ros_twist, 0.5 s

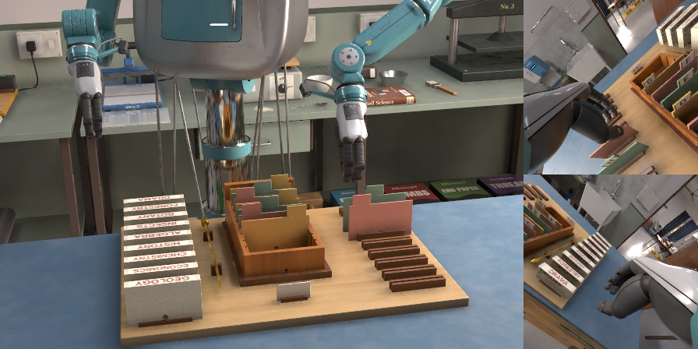R 422 -111 242, 0 0 -100, 87 49 0, 25, tips 15 27 125, 21 66 125, 4 67 125. L 326 393 162, 1 -3 -100, -89 -45 0, 22, tips 15 -28 124, 21 -65 125, 4 -65 125. Base. Camera 1687 703 690, -88 -32 -36, -33 94 -3

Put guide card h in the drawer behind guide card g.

right_twist: {linear: {x: 0.000, y: 0.000, z: 0.000}, angular: {x: 0.00, y: 0.00, z: 0.00}}
right_gripper: {position: 0.025}
right_thumb: {thumb_x: 0.000, thumb_y: 0.000, thumb_z: 0.000}
right_index: {index_x: 0.000, index_y: 0.000, index_z: 0.000}
right_middle: {middle_x: 0.000, middle_y: 0.000, middle_z: 0.000}
left_twist: {linear: {x: -0.101, y: 0.076, z: -0.081}, angular: {x: 0.04, y: 0.01, z: 0.06}}
left_gripper: {position: 0.022}
left_thumb: {thumb_x: 0.000, thumb_y: 0.000, thumb_z: 0.000}
left_index: {index_x: 0.000, index_y: 0.000, index_z: 0.000}
left_middle: {middle_x: 0.000, middle_y: 0.000, middle_z: 0.000}
cmd_vel: {linear: {x: 0.000, y: 0.000}, angular: {z: 0.000}}
